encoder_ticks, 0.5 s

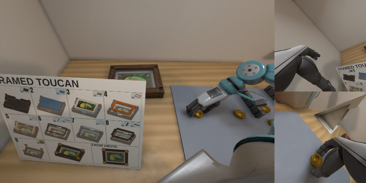R joints 77 114 -92 126 125 -49 -80, 280 -395 24, 0 0 -100, 34 94 0, 52, tips 15 13 124, 24 80 125, 6 80 125. L joints 22 139 51 116 118 -72 58, 387 190 483, 31 0 -95, -95 0 -31, 96, tips 15 12 123, 21 -106 124, 4 -106 125. Torso joints 208. Base. Head -28 49. Camera 180 -36 457, 58 -31 -75, -47 -88 0
2924,3345,1006,3480,3466,1486,1134,52,15,13,124,24,80,125,6,80,125,2301,3629,2629,3364,3386,1227,2713,96,15,12,123,21,-106,124,4,-106,125,208,0,0,2048,1730,2606

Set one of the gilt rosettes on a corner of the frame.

2924,3345,1006,3481,3466,1486,1134,35,15,22,125,24,72,125,6,70,125,2301,3629,2629,3364,3386,1227,2713,96,15,12,123,21,-106,124,4,-106,125,208,0,0,2048,1730,2605
